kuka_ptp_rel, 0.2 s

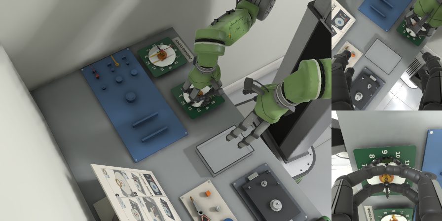R joints -32 -7 16 104 119 149 143, 366 -22 58, 0 0 -100, 99 12 0, 0, tips 18 -8 130, 18 5 130, -18 11 131, -18 -12 131. L joints 11 -38 43 129 130 162 155, 346 164 212, 31 -29 -91, -71 -70 -2, 126, tips 18 74 147, 18 -74 147, -18 -74 147, -18 74 147. Torso joints 784. Base. Camera 718 499 1054, -20 -45 -87, -92 39 1

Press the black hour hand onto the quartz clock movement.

R: PTP_REL {A1 0.08, A2 0.40, A3 -1.60, A4 -0.04, A5 2.18, A6 -2.70, A7 1.62}
